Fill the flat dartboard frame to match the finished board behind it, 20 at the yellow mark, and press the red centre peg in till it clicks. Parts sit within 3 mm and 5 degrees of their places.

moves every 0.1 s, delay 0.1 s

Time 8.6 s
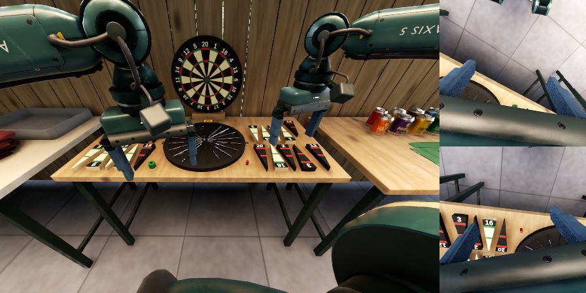C536 R545554332500600499406500465110e605497286 L470553304500600501406500466110e403509271

hold
R503505498 L496501498500499500500
R509512494500500500460 L490503495500497500460
R520524488500501500460 L480506489500495500460
R530536482500502500460 L470510483500493500460
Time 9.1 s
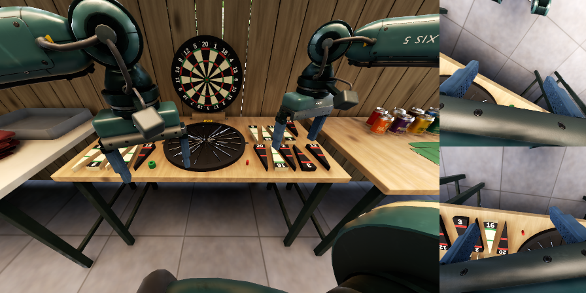C536 R548557330500600499406500465104e607500285 L467554302500600501407500463097e401509270

R528536481500502500460 L470509483500493500460
R520527486499501500464 L478506488500495500463
R515520490e514538494 L484505492499497500500
R513518492e510523490 L486505493499497500500
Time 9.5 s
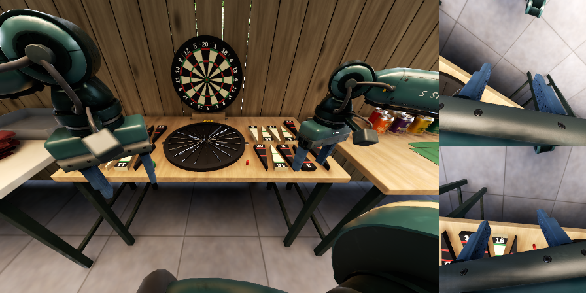C535 R559571323499600499405499467068e619521281 L455557296501600501411501455061e390513262

R513517492500500499500e506499483 L486504492500497501500
R515517491e502479476 L485504491500496501500
R521526488500501499500e500471468 L479506488500495500500
R528537484500502500500e498471464 L470509484500494500500e478508471
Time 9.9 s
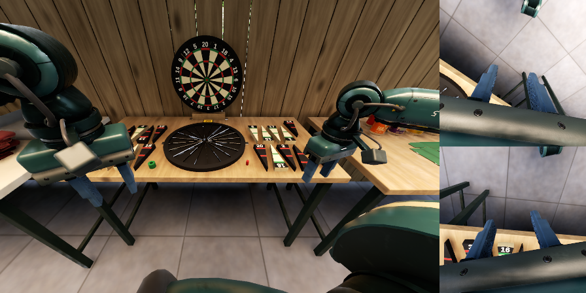C536 R565579320500600499405500467055e622522273 L449559292500600501413500450046e384514257

R532544482500502500500 L464511481500492500500e475510464
R533550482500502499500 L462511479500491500500
R532557485500502499500 L460512478499491500500
R527560491 L459513478499491500500
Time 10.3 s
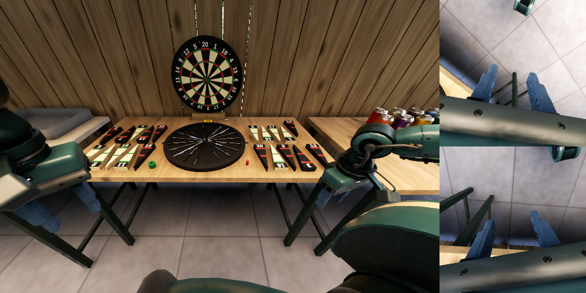C536 R578600313500600499405500470055e621512261 L433564284500600501420501440046e374520242

R516560502500501500500 L458513478499491500500
R496554519500502499500 L459512478500491501500
R479544534 L462512479500491501500
R465529544500502500500 L468510482499492500500
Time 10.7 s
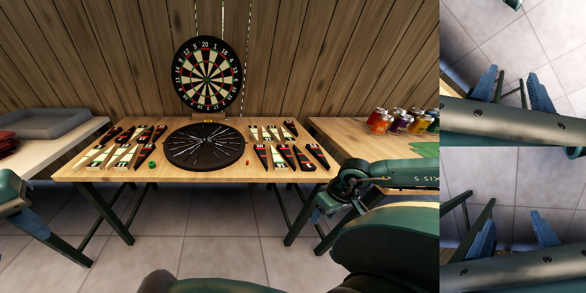C536 R581625317500600499404500472055e623522271 L414570274500600501429501429046e366529221

R457515548500502500500 L475507486499494500500
R453502548500502500500 L483505491500496501500
R457484538 L491503496500498501500
R469462519501502500500
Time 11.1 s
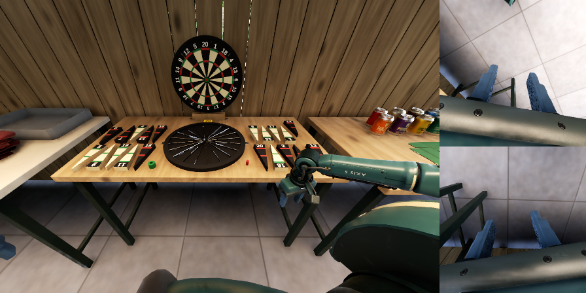C536 R563629337500600499403499475055e619552288 L405573269500600501435501424046e366535207

R485447499501502500500
R502443481500502500500
R515445469500502500500
R521446463
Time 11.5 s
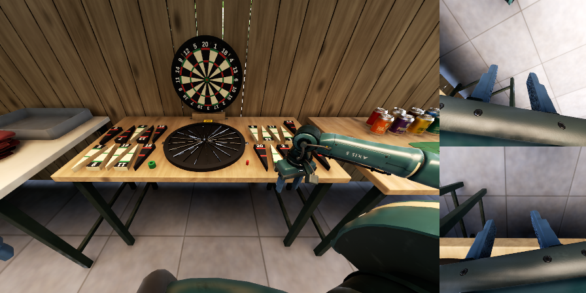C536 R559607334500600500402500478055e617551290 L404573269500600500436500424046e366535206

R523448461499502501500e516447453
R524450461499502501500e511453446
R523454462
R520461467499501501500
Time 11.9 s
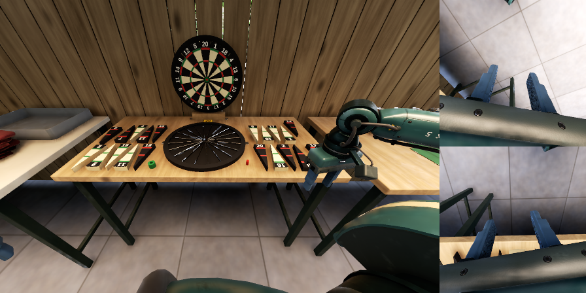C536 R568587320500600500402500480055e625529271 L405573269500600500436500424046e366535206

R515471475499502501500
R510481483
R506490491
hold
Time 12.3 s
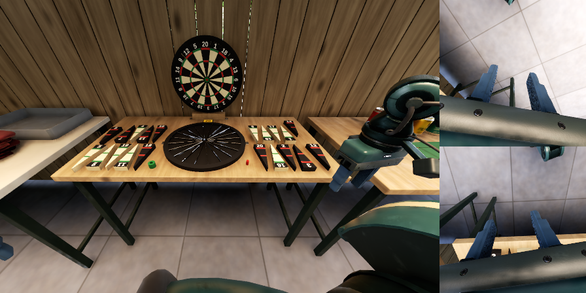C535 R575573308500600500402500482055e625520253 L405572269500600500436500424046e366535207

hold
R500500500
hold
B502499499
B508497497
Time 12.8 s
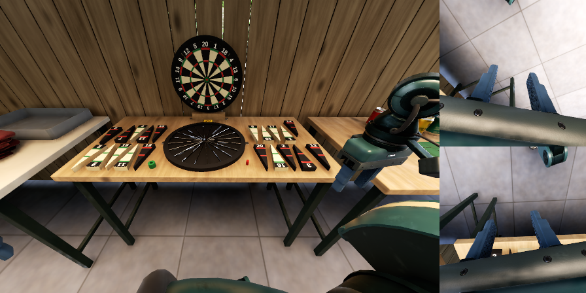C536 R575572308500600499402500482055e624520251 L405572269500600500436500424046e366535207

B518494495
B528491492
B538487488
B546484485
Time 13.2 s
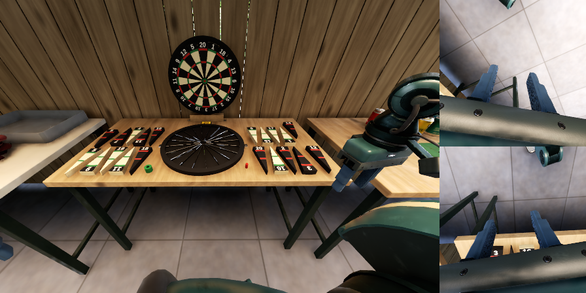C535 R575572308500600499402500482055e624520252 L405572269500600501436500424046e366535207

B552482484
B557480482
B560479481
B562478480
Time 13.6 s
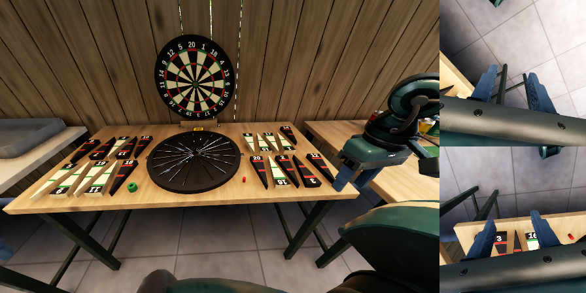C535 R575572308500600499402500482055e625520254 L405572269500600501436500424046e365535211

L500500500 B562478481
B561478481
B558479482
B553481483
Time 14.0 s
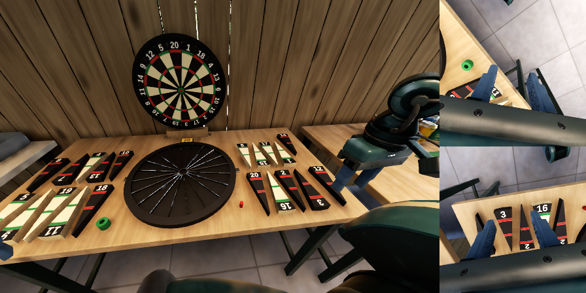C536 R575572308500600499402500482055e624520251 L405572269500600500436500424046e366535206

R500500499 B547484485
B541486487
B532489490
B523492493
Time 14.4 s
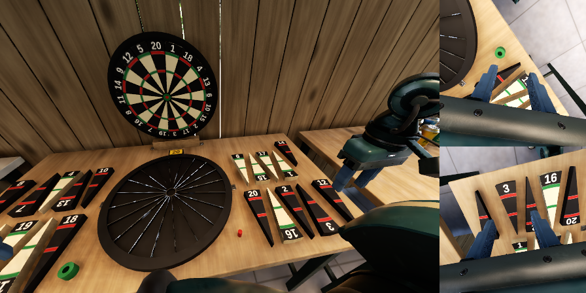C536 R575573308500600499402500482055e624520251 L405572269500600500436500424046e366535206

B513496496
hold
hold
hold
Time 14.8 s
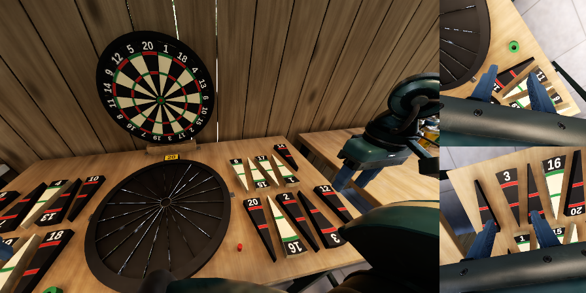C536 R575573308500600499402500482055e624520251 L404572269500600500436500424046e366535206

hold
hold
R496507502 L500507500
R492516505500500500503 L500516500
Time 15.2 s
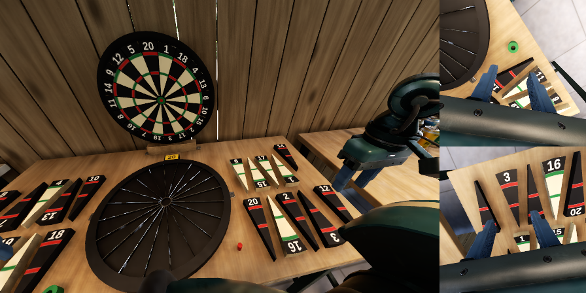C536 R575572308500600499402500482055e624520251 L404572269500600500436500424046e366535206

R486528509 L500529500
R480538512 L500539499
R477543514501500499500 L500545499
R477544514 L500546500
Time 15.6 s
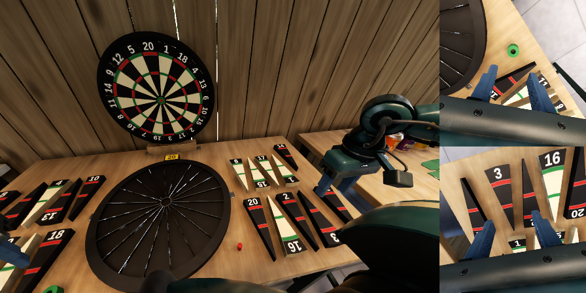C536 R569584312500600499402499482058e625523261 L404584269500600500436500423046e366538205

R479538512 L500540499
R483531510 L500533499
R488521507501499500500 L500522500501499500500
R493514504 L500513500
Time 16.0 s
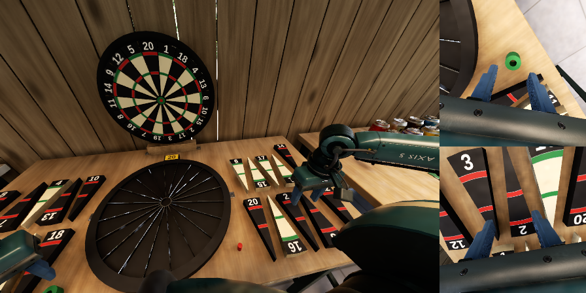C536 R560601317500600500402500482058e623535278 L404602268500600500436500424046e366542204

R498507501 L500506500
R499502500
hold
hold
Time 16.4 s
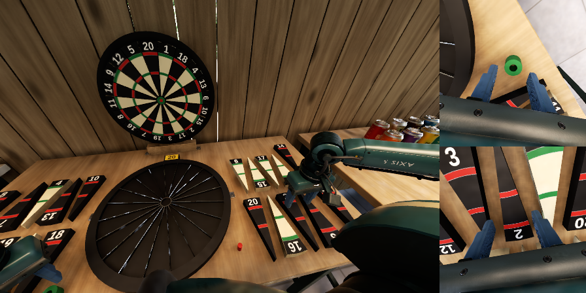C536 R558605318500600500402500481058e623538280 L404606269500600501436501423046e366543204

L500505500
L499511500
L499511500
L500509500
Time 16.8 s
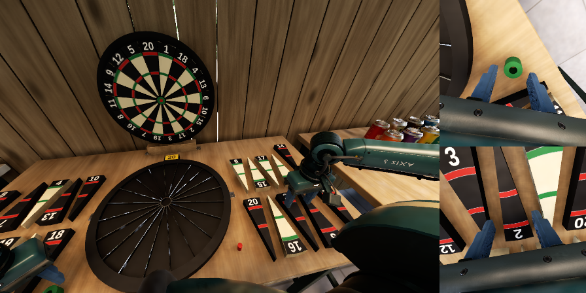C536 R558604318500600500402500481058e623538280 L404608269500600501436501423046e366543204

L500511500
L500512500
L500509500
L500505500500500500460
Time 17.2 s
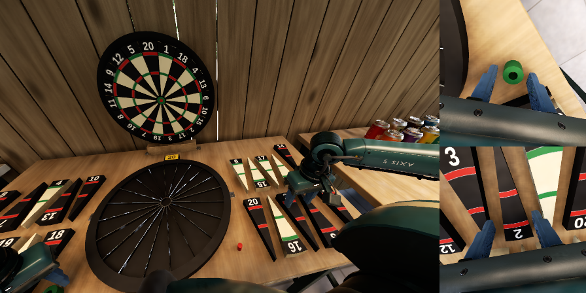C536 R558604318500600500402500481058e623538280 L404614269500600501436501423046e365544205

L500501500500500500460
L500500500500501500460
L500500500500501500467
L500500500500500500500
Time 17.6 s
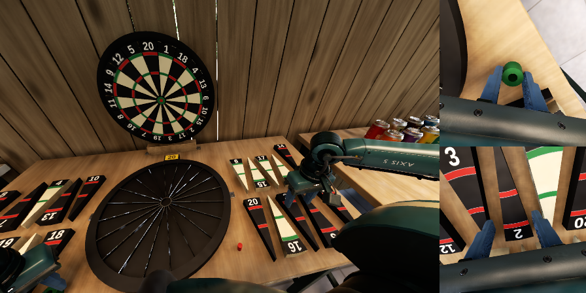C536 R558604318500600500402500481058e623538280 L404614269500600501436501423031e365545205

hold
L500497500
L500484500
L501470502
Re499500500 L506464508500497500500e499489508
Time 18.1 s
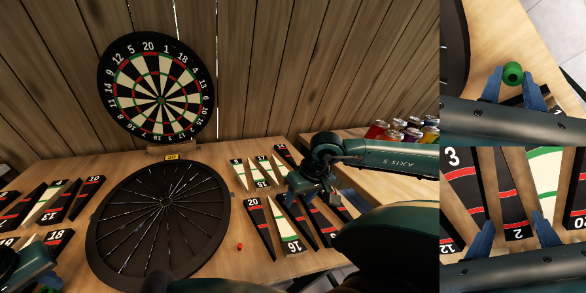C536 R558604318500600500402500481058e623538280 L404609269500600501436501423030e366544205

L513465516500493500500
L524471530499489500500
L534478542499486500500
L540486549500484500500
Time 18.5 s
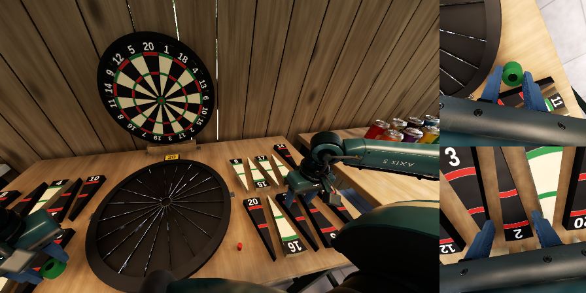C535 R558604318500600500402500481058e623538281 L412595279500600500446500416030e365539216

L541494549501483500500e518490568
L541500549501483499500e524491563
L541504551501483499500
L541511551501483500500
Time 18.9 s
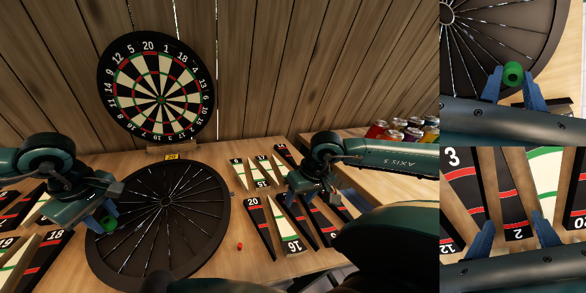C536 R558604318500600500402500481058e623538280 L430592300500600500469500405030e373534246

L540517549501483500500
L535522543501485500500
L529523536501487500500
L519519524501491500500
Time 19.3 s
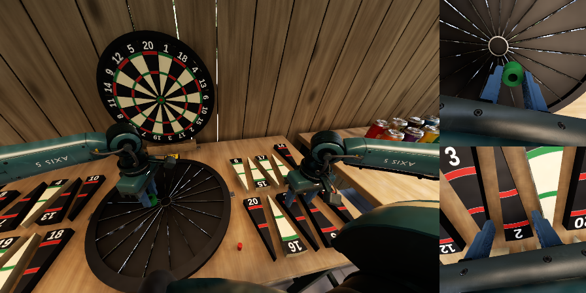C536 R558604318500600500402500481058e623538280 L447600320500600500493500400030e389537269

L510513514501494500500
L504507507
hold
hold
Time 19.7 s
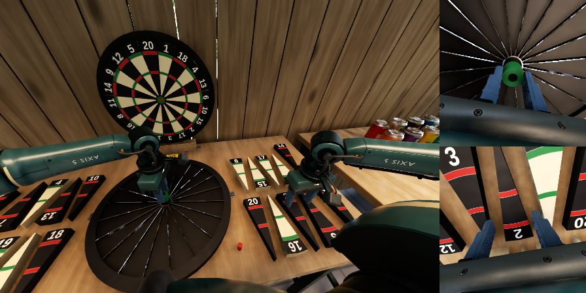C536 R558604318500600500402500481058e623538280 L452604326500600501501501400030e396540275

hold
hold
hold
L499500500
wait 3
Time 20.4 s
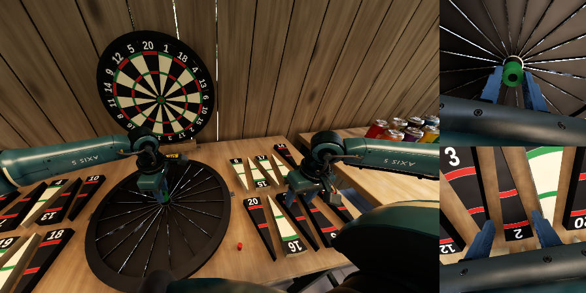C536 R558604318500600500402500481058e623538280 L451604326500600501500501400030e396540275

L500506500506500500500
L501510501511500499500
L501508500512500499500
L501504499511500500500
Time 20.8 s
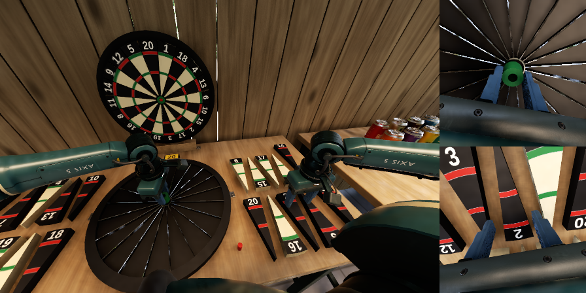C536 R558604318500600500402500481058e623538280 L452607326501599511500511401030e394541274

L501503498507500500500
L500503499
L500503498
L500501497499500501500
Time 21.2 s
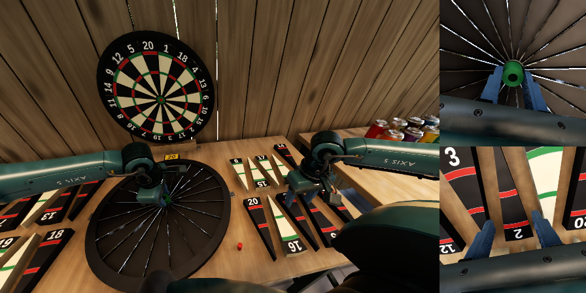C536 R558604318500600500402500481058e623538280 L452608325501598520500520402030e391542271

L501500498496499505500
R500501500 L501501499493499508500
R501506500 L500501499494500501500
R501512499 L499501499495501493500
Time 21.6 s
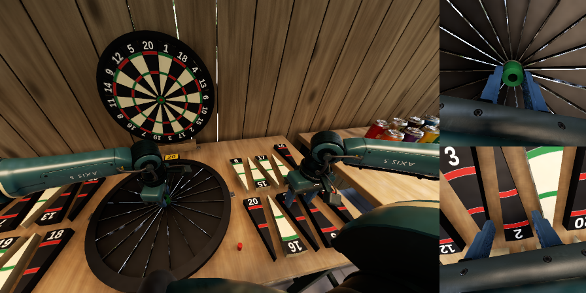C536 R558604318500600500402500481058e623538280 L452608325494599514500514401030e394541274

R500514499 L498502499494500491500
R500514499 L498502499492500494500
R500511500 L499503499492500500500
R500509500 L500504499493500504500
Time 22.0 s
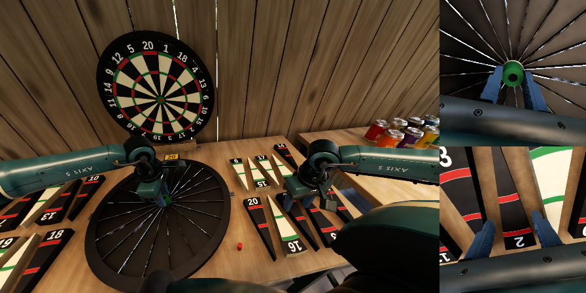C536 R559610318500600500402500481058e622539281 L451609325505600505501505400030e392543273

R500506500 L500505500
R500503500 L500504500
L500503500
hold
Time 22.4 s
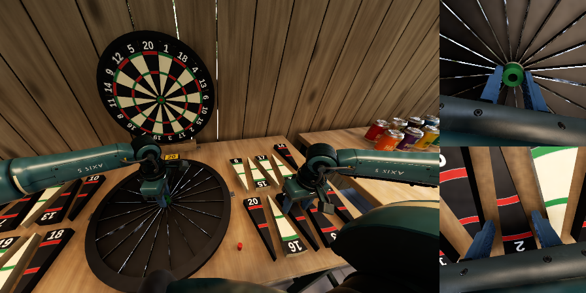C536 R559613318500600500402500481058e622540282 L452610326501600501501501400030e396544275

hold
R500500500500500500480 L500501500500500500512
hold
L500500500
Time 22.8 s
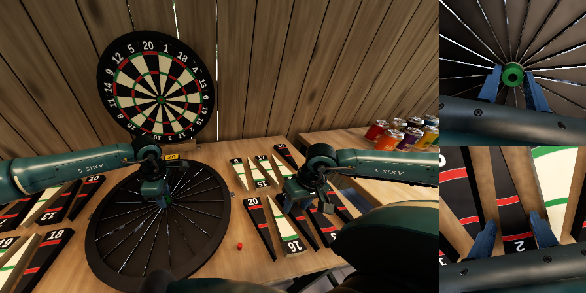C536 R559613318500600500402500481048e622540282 L452611326501600501501501400039e396544275

hold
hold
hold
R500491500500500500494 L500494500
R500476500 L500484500
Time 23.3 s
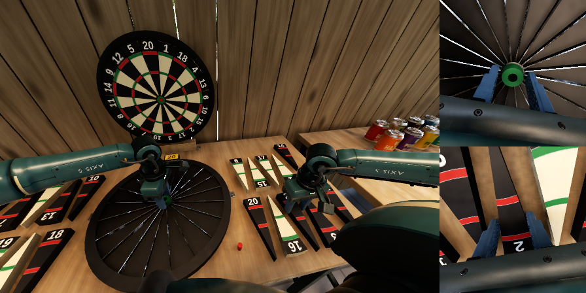C536 R559612318500600500402500481042e622540282 L452610326501600501501501400042e396544275

R496466499499504500500 L496477501500498500511
R489465497499510500500e500500502 L488475502499492500500e495484496
R478470495499519499500 L477477504499484500500
R466476492499530499500 L465482506500477501500
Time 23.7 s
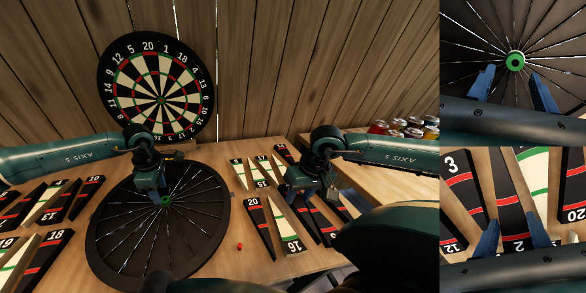C536 R556599317500600500400500492042e622539281 L448601326501600500509500400053e394540274

R458483491499537499500e472542546 L455488509500472501500
R456492490499539498500 L452494509500470500500
R454497490500539498500e458526548 L451498509500469500500
R454500489500539498500e459510543 L451500509500469500500
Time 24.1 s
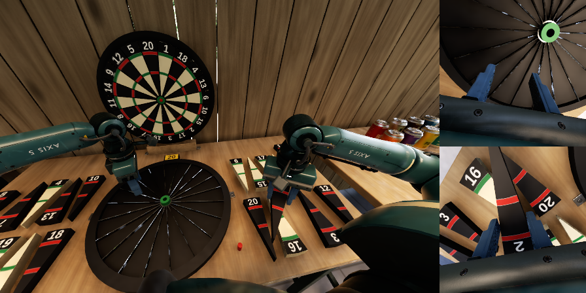C536 R538592313502600498411503545042e611555300 L429596330501600501550500413053e387537268

R455500490500540498500e457494540 L450500509500469500500
R455500490500540498500e457484536 L451501509500470501500
R455500490500540499500e455481531 L451501509500470501500
R455500490501540498500e452488527 L451501509500470500500
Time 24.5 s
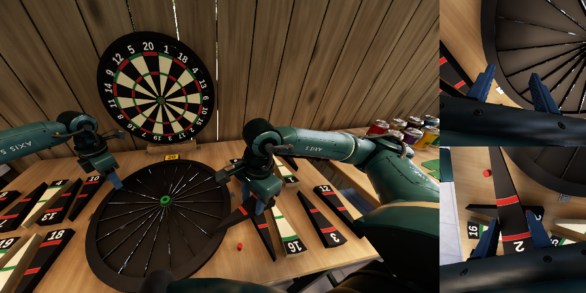C536 R518593308504600497451505587042e591555318 L407597334500600501584500446053e383537263

R455500489501540498500e450486523 L451504509500469500500
R455501489501539498500e450488518 L451509509500469501500
R455504490501540498500 L455513508500471501500
R456508490501540498500 L462514507500474501500
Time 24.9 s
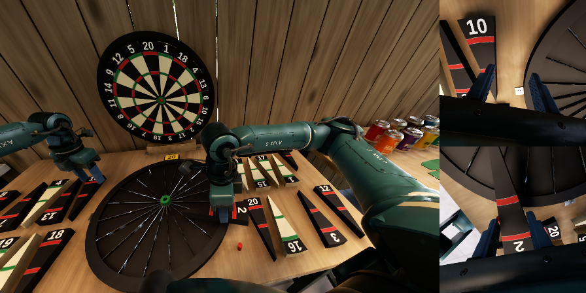C536 R498593303506600495509505599042e569548328 L385599338501600500600499490053e382539262

R460510491502537498500 L472512505500480501500
R465512492502534497500 L482509503500487501500
R474510494501527498500 L491505502501494500500
R484507496501517499500 L496502501501498500500
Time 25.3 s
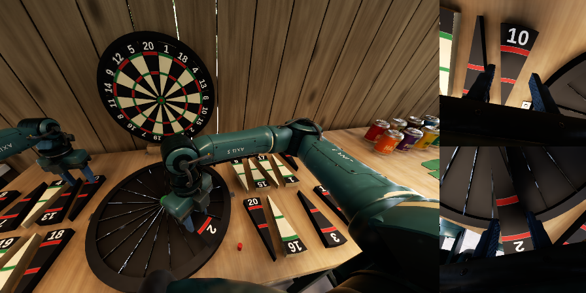C536 R482598299507600493559501581042e549551330 L374604340500600500599500517053e385542265

R492504498501509500500 L499500500
R497502499
hold
hold
